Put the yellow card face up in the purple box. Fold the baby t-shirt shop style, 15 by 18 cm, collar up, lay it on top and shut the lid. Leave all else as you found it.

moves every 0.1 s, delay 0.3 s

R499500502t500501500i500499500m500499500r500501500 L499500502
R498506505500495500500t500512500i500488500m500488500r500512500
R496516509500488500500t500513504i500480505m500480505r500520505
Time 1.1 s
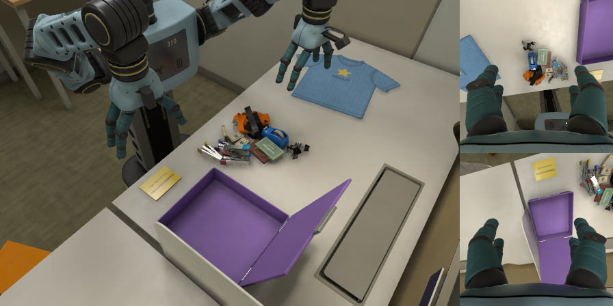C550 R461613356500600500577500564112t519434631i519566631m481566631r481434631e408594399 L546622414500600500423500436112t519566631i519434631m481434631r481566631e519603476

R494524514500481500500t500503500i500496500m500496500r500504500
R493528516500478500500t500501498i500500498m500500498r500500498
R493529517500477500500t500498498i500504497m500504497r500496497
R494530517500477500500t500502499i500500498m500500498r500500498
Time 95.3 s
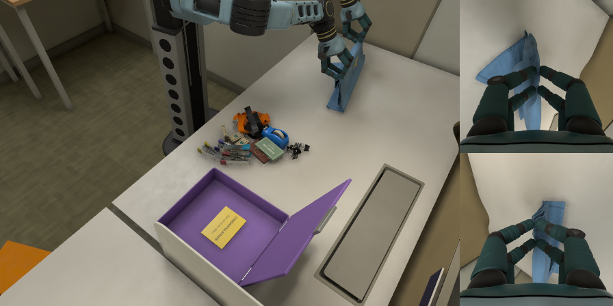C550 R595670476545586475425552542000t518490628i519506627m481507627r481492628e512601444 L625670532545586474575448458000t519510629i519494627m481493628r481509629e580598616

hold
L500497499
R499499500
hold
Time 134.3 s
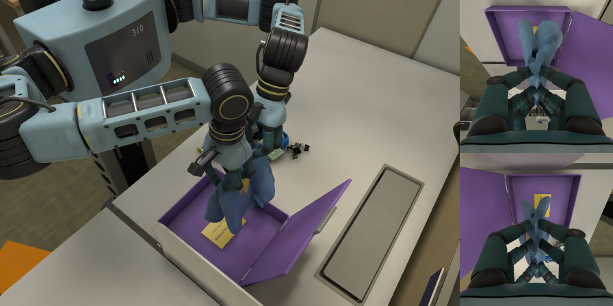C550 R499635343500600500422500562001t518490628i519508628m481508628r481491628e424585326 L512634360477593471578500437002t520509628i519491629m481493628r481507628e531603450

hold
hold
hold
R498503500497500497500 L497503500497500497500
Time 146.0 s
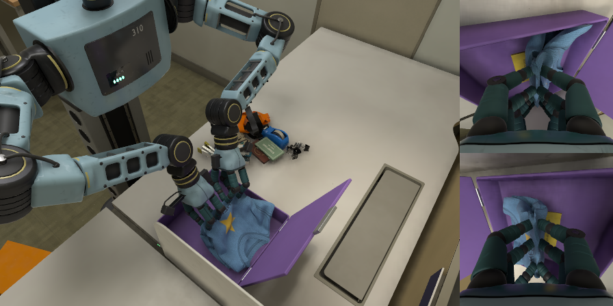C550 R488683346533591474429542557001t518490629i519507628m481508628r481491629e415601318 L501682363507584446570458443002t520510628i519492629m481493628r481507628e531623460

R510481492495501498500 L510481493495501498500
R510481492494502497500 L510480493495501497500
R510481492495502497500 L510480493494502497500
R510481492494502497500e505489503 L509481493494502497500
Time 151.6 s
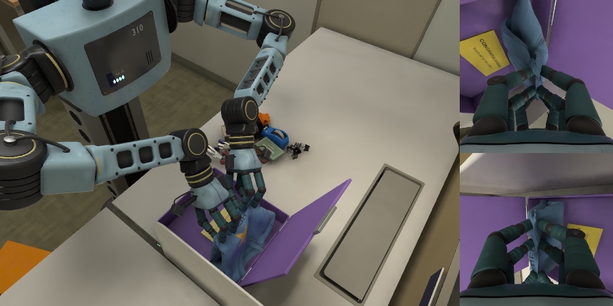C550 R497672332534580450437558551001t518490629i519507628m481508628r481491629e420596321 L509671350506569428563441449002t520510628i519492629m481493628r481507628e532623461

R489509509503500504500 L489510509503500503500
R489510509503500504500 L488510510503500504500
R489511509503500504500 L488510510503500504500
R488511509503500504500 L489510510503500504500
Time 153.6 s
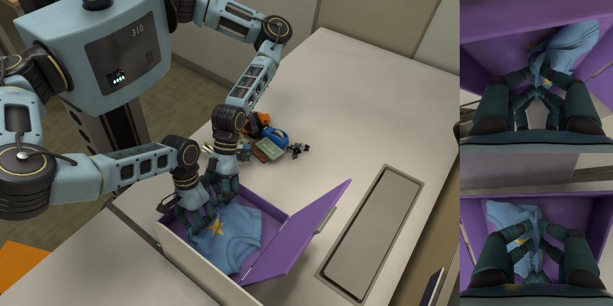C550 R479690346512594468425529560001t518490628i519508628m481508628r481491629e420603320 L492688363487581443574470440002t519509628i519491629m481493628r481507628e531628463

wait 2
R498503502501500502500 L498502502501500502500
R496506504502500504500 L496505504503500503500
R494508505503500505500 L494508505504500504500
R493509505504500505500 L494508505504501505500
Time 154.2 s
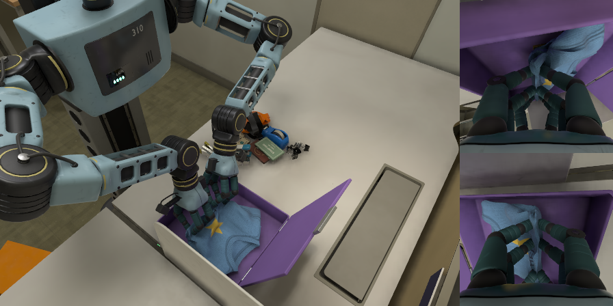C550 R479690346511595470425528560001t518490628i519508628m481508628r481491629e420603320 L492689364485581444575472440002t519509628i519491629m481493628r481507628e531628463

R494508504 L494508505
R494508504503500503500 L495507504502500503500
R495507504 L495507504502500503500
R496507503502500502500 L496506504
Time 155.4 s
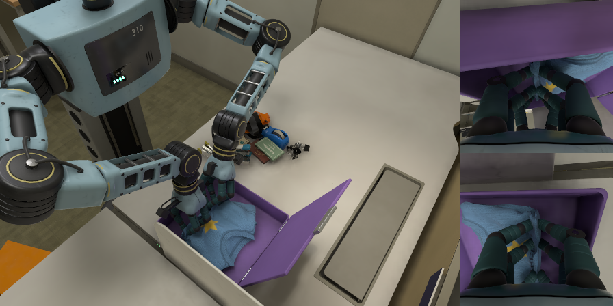C550 R475696349503597476423518561001t518490628i519508628m481508628r481491628e421607320 L488695366478584450576482438002t519509628i519491629m481493628r481507628e530631463

R500499500502500503500t501491502i500510502m500510502r500491502 L500499500502500502500t500509502i500492501m500490502r500510502
Rt500485503i500517503m500517503r500484503 L500498500502500502500t500516503i500484502m500482503r500518503
R500498500501500502500t500484502i500518502m500519502r500482502 L500497500501500502500t500517503i500482502m500480503r500520503
R500497500t500491501i500511501m500512501r500486501 L500497500501500502500t499514501i500489501m500488501r500511501
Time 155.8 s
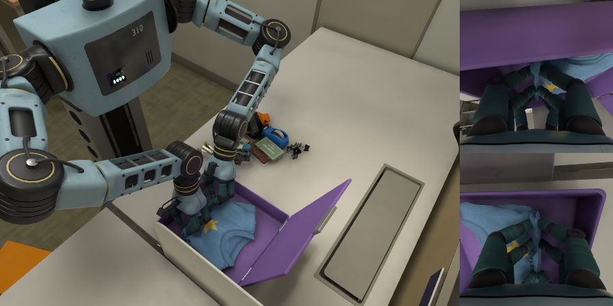C550 R475696349501597477423515562003t518490629i519509629m481508628r481491629e421607320 L489695367477584451577485438003t519510628i519490629m481492628r481508628e530630462

R500497500502500502500t500498500i500504500m500504500r500490500 L500497500i500496500m500496500
R500497500t500501500i500499500m500499500r500497500 L500497500501500502500t499504500i500501500r500499500
R500496500t500505499i500492499m500492499r500508499 L500496500t500499500i500501500m500501500
R499493501501500501500t500512497i500482495m500482495r500521495 L500493500501500501500t500496500
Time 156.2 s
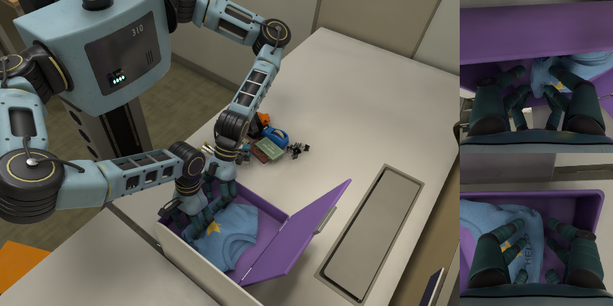C550 R475695349499598479422512562035t519474631i519525631m481526631r481474631e421607321 L489694366475584452577487437037t518528631i519475631m481475631r481525631e530630462

R499489501t500518493i500473489m500474489r500530489 L499490501t501495500
R499487501t500512497i500483494m500483494r500519494 L499487501
R499486501t500490503i500514504m500514504r500486504 L499486501e503491500
R499486501t500485505i500522507r500482506 L499485501t500499500
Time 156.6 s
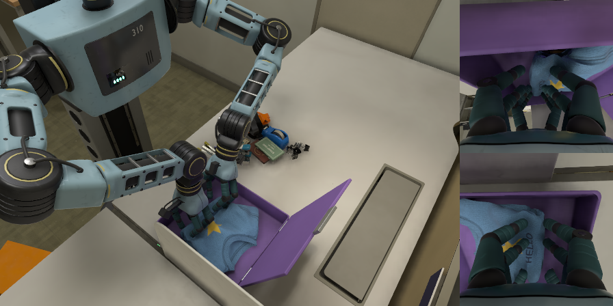C550 R475694349497598480422510562015t519483629i519514629m481515629r481484629e421606320 L489692366474584453577489437035t518527631i519476631m481476631r481524631e530629462

R499484501 L499485502t500503500i500496500m500496500r500504500
R498479503499500498500t500492501i500513502m500511502r500489502e496487499 L497479503500500499500
R497473505499500497500i500506500m500507501 L496473505499500497500t500503500i500497500
R496468506499500496500r500495500 L495468506499500496500
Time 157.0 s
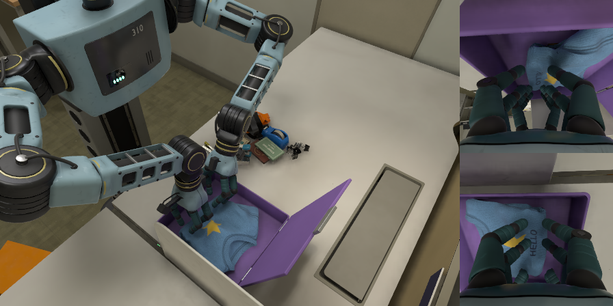C550 R475689349497598481422510562026t519478631i519520631m481519630r481481630e420604320 L489688366474584453577489437033t519524631i519476631m481476631r481524631e531627462

R495466507499500496500 L495466507499500496500
R495466507499500496500 L495466507499500496500
R496468507499500497500 L496468507499500496500
R497477505 L497478505
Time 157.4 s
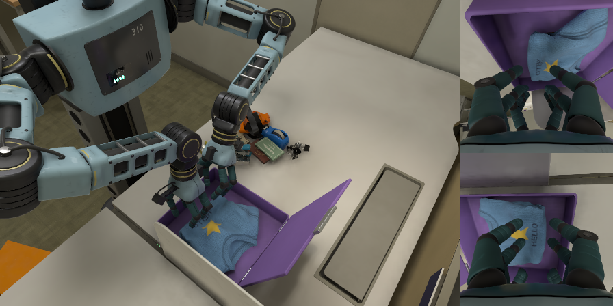C550 R474680351501598480423513562040t519472631i519528631m481527631r481473631e418599319 L488679368476585452577486438039t519528631i519472631m481472631r481528631e532623463

R498488503500500499500
L499496501
hold
hold
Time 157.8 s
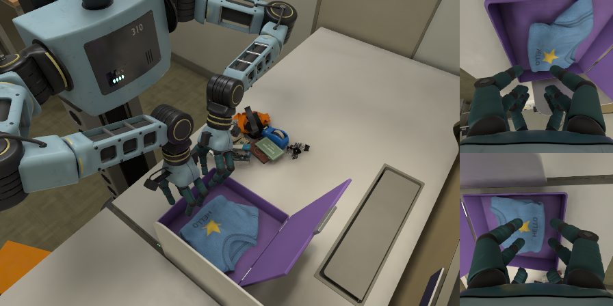C550 R473670352504598479423517562040t519472631i519528631m481528631r481472631e414594319 L487669370480585452576483438040t519528631i519472631m481472631r481528631e533618464

hold
R495491497500499497500 L503498500504495503500t500497499i500504499m500504499r500496499
R490482494500499495500 L507497498508489506500t500491498i500514497m500514497r500486497
R487474491500499493500 L509497497511485509500t500496499i500507499m500506499r500494499
R485472490501499492500 L510497496511485509500t500502501i500498501m500498501r500503501
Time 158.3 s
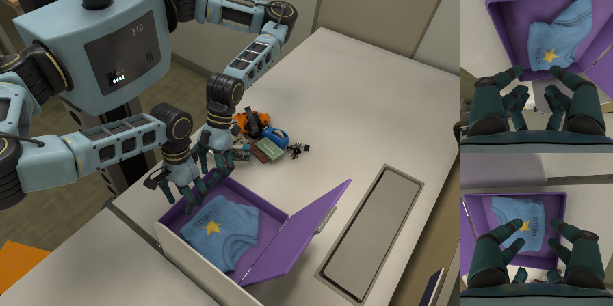C550 R473670352504598479423517562040t519472631i519528631m481528631r481472631e414594319 L487669370480585452576483438040t519528631i519472631m481472631r481528631e533618464

R485472490501499492500 L511497496512485510500
R486473490501498492500 L512497496512484510500r500505501
R486473490501498492500e460496500 L511497496512484510500
R487474490500499492500t500495500i500505500m500505500r500495500 L511497496511484509500e498495488
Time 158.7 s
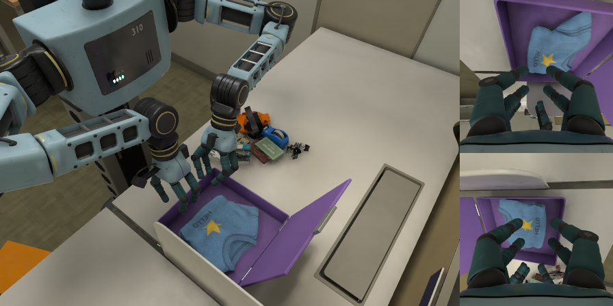C550 R470663350512597479424522561040t519472631i519528631m481528631r481472631e404592316 L490668369479588458585496448027t519523630i519480630m481479630r481521630e533617462

R491479490499499494500 L511500495510483506500i500499500
R496484490499500496500 L511503493509482503500
R500489489498500497500 L511505491508481500500
R501491489498500497500 L510506491508480499500
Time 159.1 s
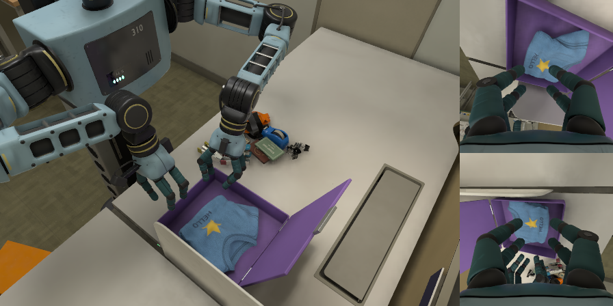C550 R465653346522596481425529560042t519471631i519529631m481529631r481471631e389591316 L494667367475591467593513466035t519526631i519475631m481474631r481526631e533616458

R501491489497500497500 L510507491508480499500
R501490489497500497500 L510506491508480499500
R502490489 L510506491508481499500
R502490489498500497500 L510506490508481499500
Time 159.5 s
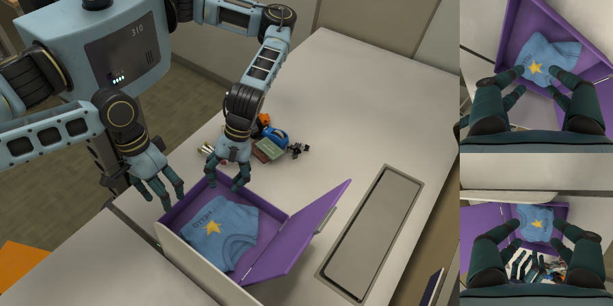C550 R465649342527594479426534559049t519467631i519533631m481532631r481467631e384591316 L498669364480594471598517489036t519526631i519474631m481474631r481526631e531615453

R502491489498500497500 L510507490508481499500
R501491490497500497500 L510507490508480499500
R501491490497500497500 L510506491508480499500
R501490490497500497500 L510506491508480499500
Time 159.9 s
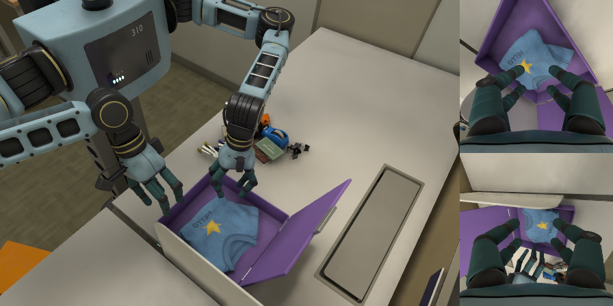C550 R465646338529593477427537558049t519467631i519533631m481532631r481467631e381592317 L501671361487596477598517513036t519526631i519474631m481474631r481526631e529614447

R502490489497500497500 L511506491508480499500
R502490489498500497500 L511506491507481499500
R502491489498500497500 L511506491507481499500
R501491490498500497500 L510507491507481499500
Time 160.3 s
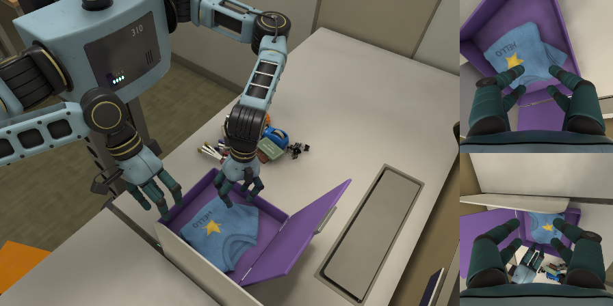C550 R466643334533591474429542557049t519467631i519533631m481532631r481467631e378592317 L505674357492598485592513537036t519526631i519474631m481474631r481526631e526614441

R501493494 L506512494506483499500
L503516497505486499500
L501520500504488498500
L500521501503489498500
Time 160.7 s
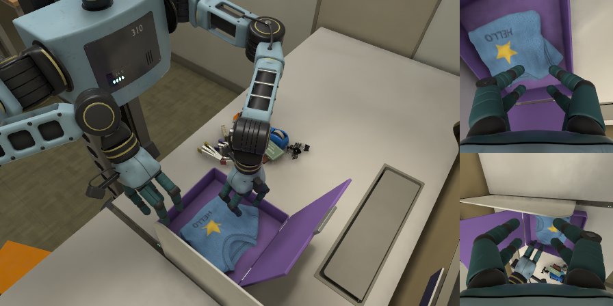C550 R467640329536589472430545555049t519467631i519533631m481532631r481467631e376593317 L509676354495600492581508558036t519526631i519474631m481474631r481526631e521614434

L499521502503489497500
L499519501502489497500
L499514501
hold
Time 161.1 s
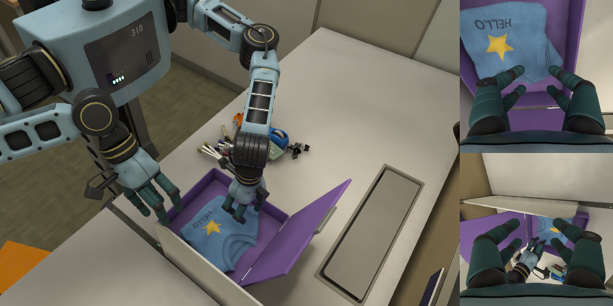C550 R467639328537589471431546555049t519467631i519533631m481532631r481467631e375593318 L510683353498600498571503571036t519526631i519474631m481474631r481526631e518616430

L500502501500499500500
hold
hold
hold
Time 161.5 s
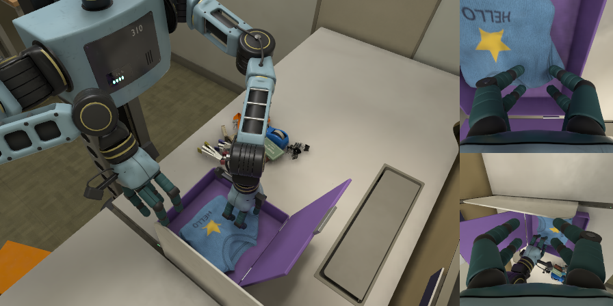C550 R467639328537589471431546555049t519467631i519533631m481532631r481467631e375593318 L510688353500600500563500577036t519526631i519474631m481474631r481526631e516619428

L500504501
L501510501
L502514501500499500500
L502515501
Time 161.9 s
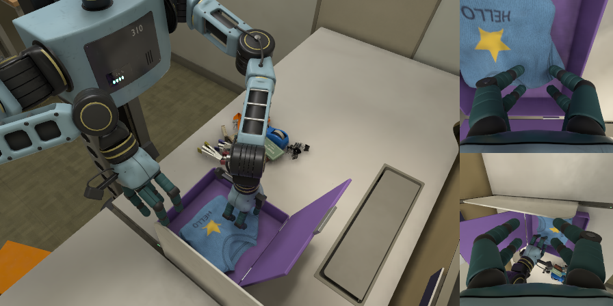C550 R467639329537589471431546555049t519467631i519533631m481532631r481467631e375593318 L510688353500600500563500577036t519526631i519474631m481474631r481526631e516619428

L501513501
L500510501
L500508502
L499507502
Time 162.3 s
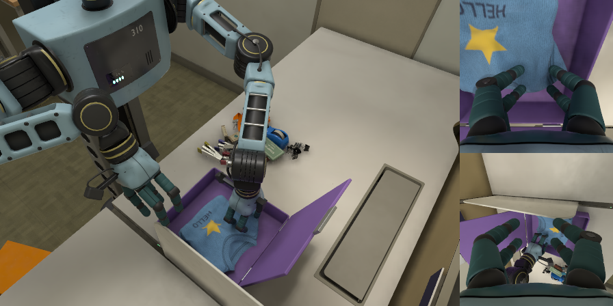C550 R467639328537589471431546555049t519467631i519533631m481532631r481467631e375593318 L510693353500600500563500578036t519526631i519474631m481474631r481526631e515621428

L499506502
L500506501
L500504501
hold
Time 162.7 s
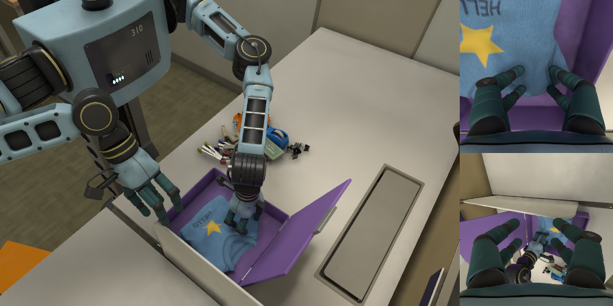C550 R467639329537589471431546555049t519467631i519533631m481532631r481467631e375593318 L510696353500600500563500578036t519526631i519474631m481474631r481526631e514622427

hold
hold
Li500499500
hold
Li500498501
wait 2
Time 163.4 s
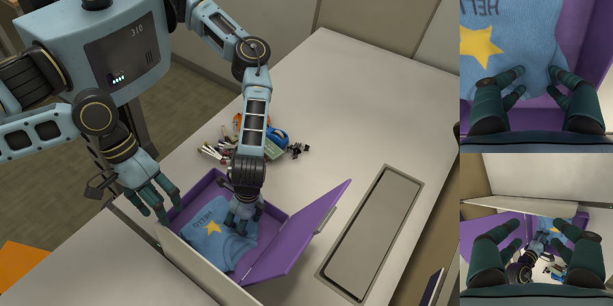C550 R467639329537589471431546555049t519467631i519533631m481532631r481467631e375593318 L510697353500600500563500578036t519526631i519474631m481474631r481526631e513623427

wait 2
Lt500497500i500501500m500502500r500498500
Lt500491498i500513497m500513497r500487497
Lt500482494i500527490m500527490r500473490
L500500502t500479491i500533485m500532485r500468485
Lt500487495i500520492m500519492r500481492
L500500502t500494499i500509497m500509497r500491497
Lt500497501i500504500m500504500r500496500
L500501501t500499501i500502500m500502500r500498500
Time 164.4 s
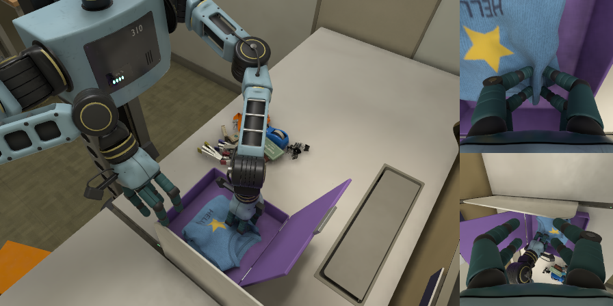C550 R467639328537589471431546555049t519467631i519533631m481532631r481467631e375593318 L510697353500600500563500578008t519514627i519490627m481490627r481510627e513623427

Lt500500501i500501501m500500501r500500501
Li500500501m500500501r500501501
Li500500501m500499501r500501501
Lt500500501i500499501m500499501r500502501
Lt500503502i500496502m500497502r500504502
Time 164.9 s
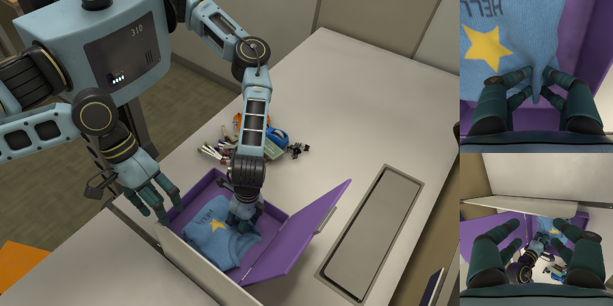C550 R467639329537589471431546555049t519467631i519533631m481532631r481467631e375593318 L510697353500600500563500578010t519514629i519488628m481489629r481511628e513623427

Lt500498500i500503499m500504499r500497499
Lt500492497i500513495m500513495r500487495
Lt500482492i500526487m500527486r500473486
Lt500474485i500537475m500536474r500464475
Lt500474484i500537473m500537472r500463473
hold
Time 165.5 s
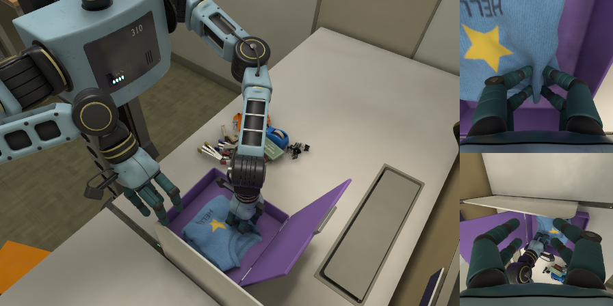C550 R467639329537589471431546555049t519467631i519533631m481532631r481467631e375593318 L510697353500600500563500578009t519514630i519489629m481490629r481511629e513623427

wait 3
L499496501499500501500
L499493501498500502500
L498490501497500502500
L497489501497500502500
L497488501497500502500
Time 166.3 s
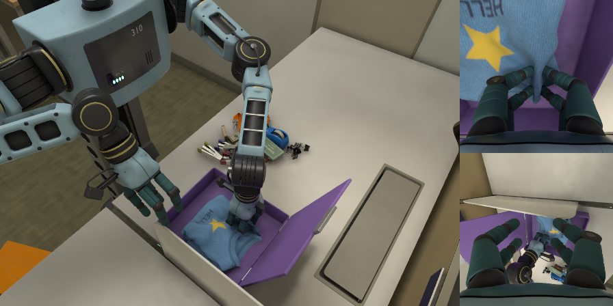C550 R467639328537589471431546555049t519467631i519533631m481532631r481467631e375593318 L510697353499600500563501578005t519512629i519491629m481491629r481510629e513623427

L497488500496500503500
L496488499494500505500
L495489499492500507500
L494489499490501508500
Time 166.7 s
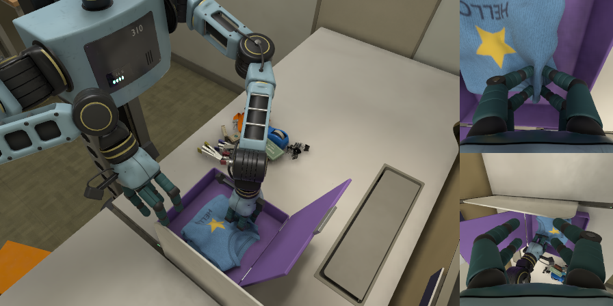C550 R467639329537589471431546555049t519467631i519533631m481532631r481467631e375593318 L509693352497600496562505578005t519512629i519491629m481491629r481510629e516622429

L494489499489500509500
L493489498489500509500
L493489498489500509500t499475486
L493489498489500509500
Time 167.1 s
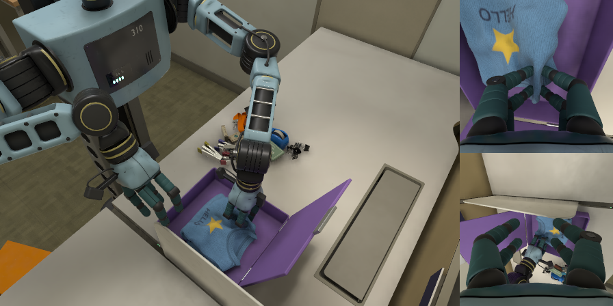C550 R467639328537589472431546555049t519467631i519533631m481532631r481467631e375593318 L508690351489599487562517577005t519512629i519491629m481491629r481510629e519622433

L493489498489500509500
L494489498489500509500
L494489498489500508500i500537472m500537471
L495493500492501506500
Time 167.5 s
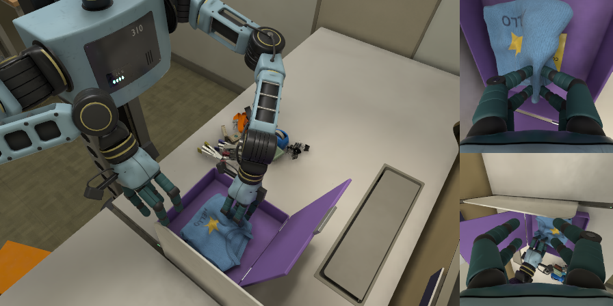C550 R467639328537589472431546555049t519467631i519533631m481532631r481467631e375593318 L505686350479594474559533574005t519512629i519490629m481490630r481509629e523623439

hold
L499498501t500476486
hold
hold
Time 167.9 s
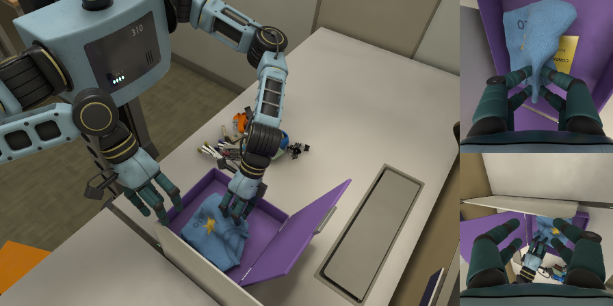C550 R467639329537589471431546555049t519467631i519533631m481532631r481467631e375593318 L503683349471589464556546569005t518511628i519490629m481490630r481509628e525625444

hold
L499503500499500501500
L498507499498500502500
L497510498497500502500
L497510498496500502500
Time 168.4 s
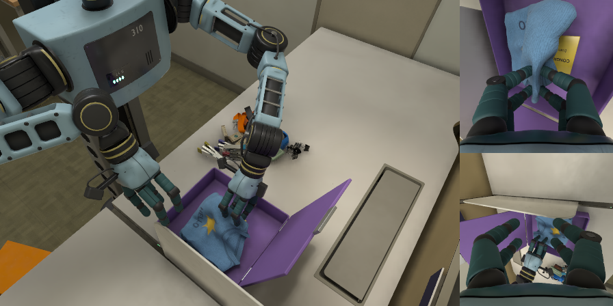C550 R467639329537589471431546555049t519467631i519533631m481532631r481467631e375593318 L503683349471588464556547569005t519511628i519490630m481490630r481509628e525626445

L497510497496500502500
L498510498497500502500
L500508500499500501500
L504506503502500499500
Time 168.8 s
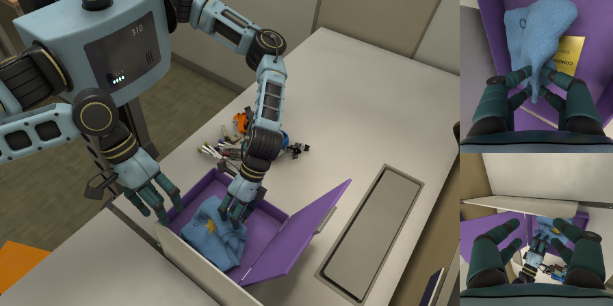C550 R467639329537589471431546555049t519467631i519533631m481532631r481467631e375593318 L502686348468586461554550567005t519511628i519490630m481490630r481509628e525628445

L505505505503500497500
L506505506504500496500
L506505507504500496500
L506505507505500496500
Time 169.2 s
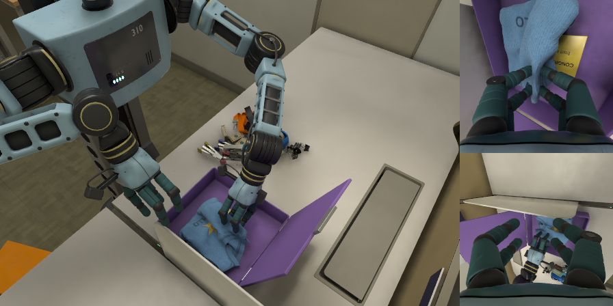C550 R467639329537589471431546555049t519467631i519533631m481532631r481467631e375593318 L502689347468586461554551567005t519511628i519490630m481490630r481509628e524630445

L506505506505500496500
L506505506505500496500
L506504506505500496500
L506503506505500495500
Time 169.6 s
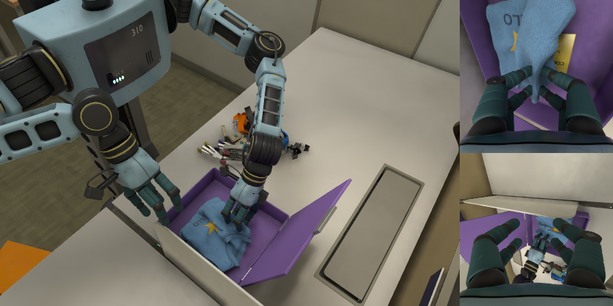C550 R467639329537589471431546555049t519467631i519533631m481532631r481467631e375593318 L505691349472590465556544570005t519511628i519490630m481490630r481509628e524629444

L506502506506500495500
L506502505506500495500
L505502505507500495500
L505502505507500494500
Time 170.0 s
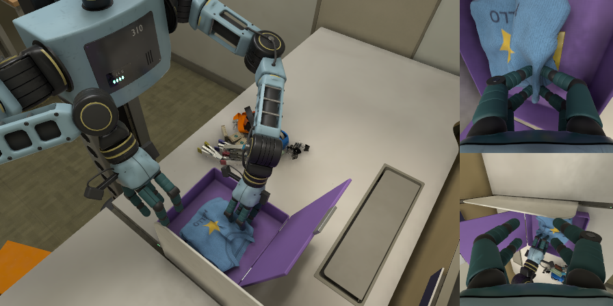C550 R467639329537589471431546555049t519467631i519533631m481532631r481467631e375593318 L507693351477593471558537572005t519511628i519490630m481490630r481509628e523628443

L506502505507500494500
L506502505506500495500
L505502506506500495500
L505502506506500495500
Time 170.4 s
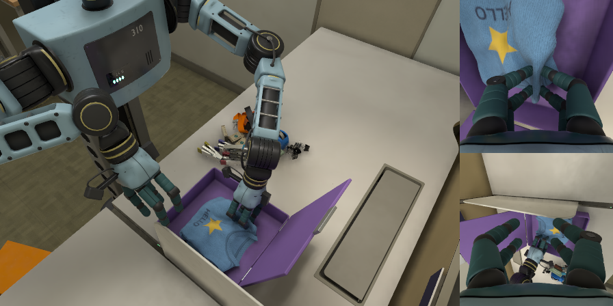C550 R467639328537589471431546555049t519467631i519533631m481532631r481467631e375593318 L509694352483596479560528575005t519511628i519490629m481490630r481509629e523626440

L503501504
hold
L501500502501500499500
hold
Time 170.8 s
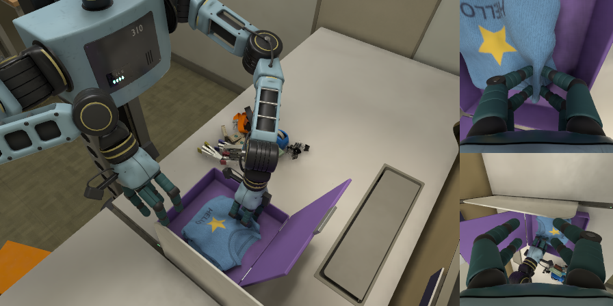C550 R467639329537589471431546555049t519467631i519533631m481532631r481467631e375593318 L511695354488598485561519577005t519512629i519490629m481490630r481509629e521625437

hold
L500499501
hold
hold
hold
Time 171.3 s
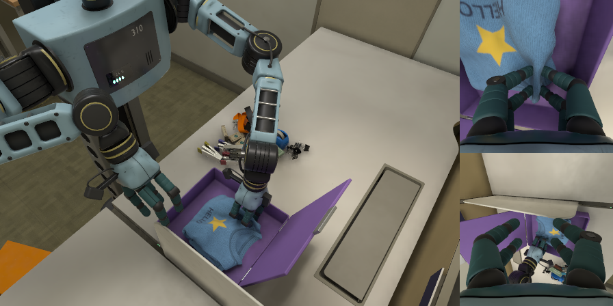C550 R467639329537589471431546555049t519467631i519533631m481532631r481467631e375593318 L511695354489599487562517577005t519512629i519490629m481490630r481509629e521624437

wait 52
L499501501504500497500
L499503500507500494500
L498504500510501491500
L498504500510500491500i500536473m500536472
L499502500508500494500t500482491i500528483m500528482r500473483
Lt500496498i500507496m500508495r500493496
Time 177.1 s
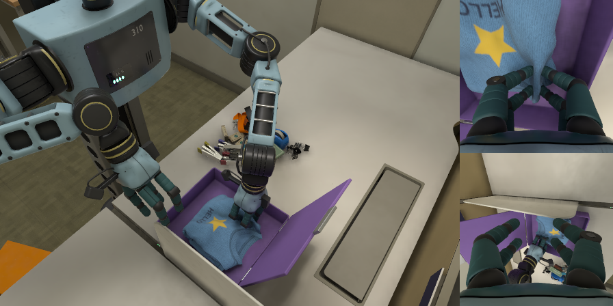C550 R467639329537589471431546555049t519467631i519533631m481532631r481467631e375593318 L511696354493599492562511578005t519512629i519490629m481491630r481509629e519624434

Lt500507502i500491502m500491501r500508502
L500500502500500499500t500508502i500489502m500489502r500511502
Lt500508502i500489502m500488502r500512502
Lt500505501i500491501m500493501r500507501
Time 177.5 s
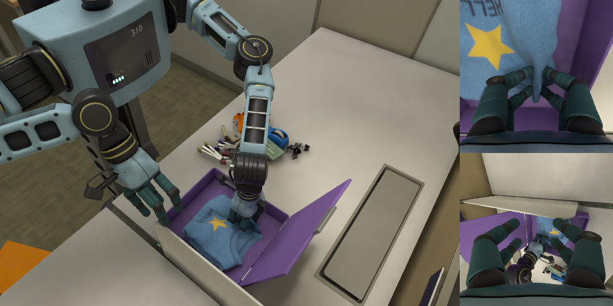C550 R467639328537589471431546555049t519467631i519533631m481532631r481467631e375593318 L511696354499600500563500578008t519513629i519489629m481490629r481511629e515623429

Lt500502500i500494501m500498500r500502500
Lt500499500r500499500
Lt500496499i500505499m500506499r500495499
L500499501t500490497i500515496m500514496r500487496
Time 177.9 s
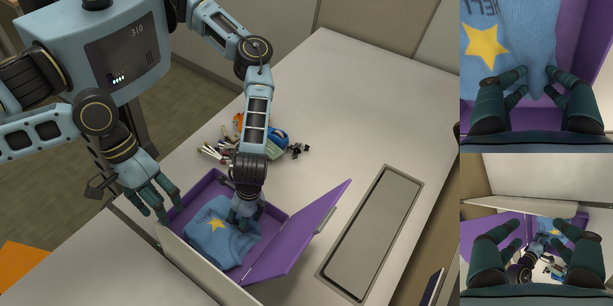C550 R467639329537589471431546555049t519467631i519533631m481532631r481467631e375593318 L511697354500600500563500578027t519522631i519478631m481479631r481521631e515623428

L501497501t500486495i500523492m500521492r500479492
L501495500t500490497i500516495m500514495r500486495
L502493500t500495499i500508498m500506498r500494498
L502493500t500498500i500504499m500502500r500497500
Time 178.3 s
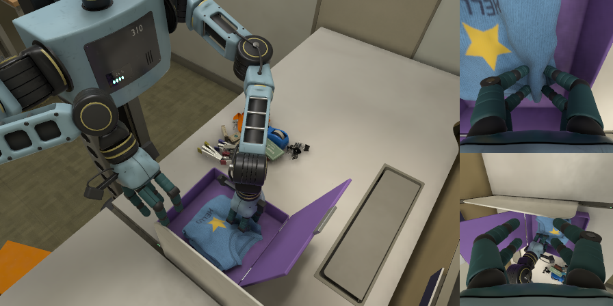C550 R467639329537589471431546555049t519467631i519533631m481532631r481467631e375593318 L511697354500600500563500578015t519515630i519485630m481487629r481514629e515623428

L502493500t500499500i500502499m500501500r500499500
L502493500i500502500m500500501r500500501
L501495500t500499500i500501500m500499500
Lt500500501i500500501m500499501r500501501
